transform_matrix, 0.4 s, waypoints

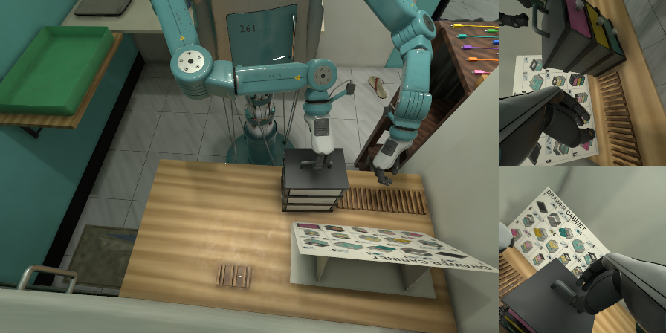R 488 85 262, 2 1 -100, 99 -14 1, 21, tips 16 29 125, 21 65 125, 4 65 125. L 526 316 152, 30 41 -86, -48 84 24, 17, tips 15 -31 125, 21 -62 126, 4 -62 125. Base. Camera 817 -117 878, -48 2 -88, 15 99 -6
right matrix: 0.138 0.990 0.015 0.488 0.990 -0.138 0.011 0.085 0.013 0.014 -1.000 0.262; gripper: 0.021; thumb: 0.016 0.029 0.125; index: 0.021 0.065 0.125; middle: 0.004 0.065 0.125
left matrix: -0.823 -0.485 0.297 0.526 -0.346 0.842 0.414 0.316 -0.451 0.237 -0.860 0.152; gripper: 0.017; thumb: 0.015 -0.031 0.125; index: 0.021 -0.062 0.126; middle: 0.004 -0.062 0.125
base: 0.000 0.000 0.000

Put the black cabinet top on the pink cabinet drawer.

right matrix: 0.137 0.990 0.012 0.460 0.990 -0.138 0.007 0.084 0.008 0.011 -1.000 0.288; gripper: 0.057; thumb: 0.015 0.010 0.125; index: 0.021 0.084 0.125; middle: 0.004 0.084 0.125
left matrix: -0.823 -0.484 0.297 0.525 -0.346 0.842 0.414 0.316 -0.451 0.238 -0.860 0.152; thumb: 0.016 -0.031 0.125; index: 0.021 -0.062 0.125; middle: 0.004 -0.063 0.125
